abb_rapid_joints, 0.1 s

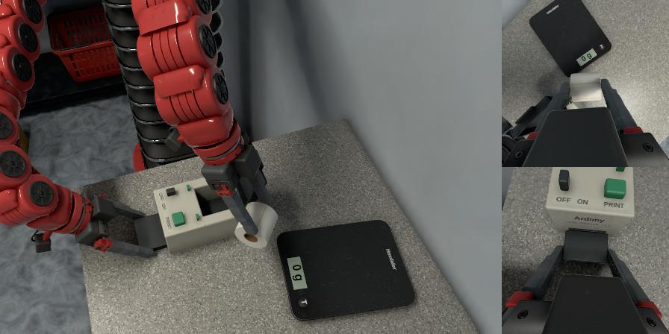R joints 52 22 -18 2 22 -31 -107, 629 -205 927, 0 60 -80, 100 0 0, 72. L joints -45 33 13 -3 -26 -26 74, 735 -17 1073, 28 29 -91, 76 -65 3, 51. Torso joints 810. Camera 1078 -157 1693, -56 21 -80, 33 94 2
T_ROB_R: MoveAbsJ [52.2,22.3,-18.5,2.4,21.8,-30.6,-107.5], vmax, fine, tool0;
T_ROB_R: g_MoveTo 71.8;
T_ROB_L: MoveAbsJ [-45.2,33.0,12.6,-3.0,-26.3,-25.7,73.7], vmax, fine, tool0;
T_ROB_L: g_MoveTo 51.0;
Set_torso [809.6];

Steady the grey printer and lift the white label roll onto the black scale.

T_ROB_R: MoveAbsJ [52.3,22.3,-18.6,2.4,21.8,-30.6,-107.3], vmax, fine, tool0;
T_ROB_R: g_MoveTo 61.7;
T_ROB_L: MoveAbsJ [-49.5,32.4,18.9,-2.8,-25.3,-22.6,56.8], vmax, fine, tool0;
T_ROB_L: g_MoveTo 41.4;
Set_torso [807.7];
